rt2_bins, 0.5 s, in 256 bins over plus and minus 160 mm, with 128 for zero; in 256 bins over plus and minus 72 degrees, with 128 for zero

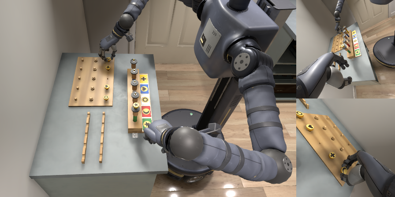R 525 -244 23, 0 0 -100, 98 20 0, 17, tips 15 31 124, 24 63 125, 7 63 125, -10 40 63, -21 39 57. L 414 390 204, 0 0 -100, -21 98 0, 31, tips 15 -24 124, 24 -70 125, 6 -70 125, -10 -40 66, -21 -39 60. Base. Camera 571 695 829, -19 -61 -77, -98 21 8

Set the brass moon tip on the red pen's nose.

0 123 151 175 128 128 128 250 127 130 128 128 127 127 127 126 128 128 128 125 128 128 126 128 128 128 128 128 128 175 128 128 128 128 128 128 128 128 128 128 128 128 128 128 128 128 128 128
